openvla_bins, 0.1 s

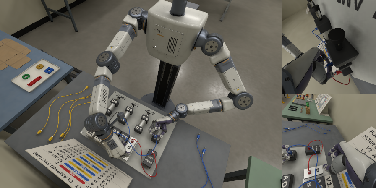R -73 269 719, 28 42 87, 44 74 -50, 20, tips 15 22 124, 15 72 125, 6 43 74, -10 40 66, -21 39 59. L 79 248 836, -33 89 -32, 94 29 -18, 3, tips 18 -33 106, 18 -57 108, 7 -46 63, -10 -44 56, -22 -42 51. Base. Camera 897, 3 -57 -82

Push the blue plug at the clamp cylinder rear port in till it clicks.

128 128 128 128 128 128 54 128 128 128 128 128 128 128 128 128 128 128 128 128 128 128 128 129 130 128 128 128 0 128 127 127 128 129 127 128 128 128 128 128 128 128 128 128 128 128 128
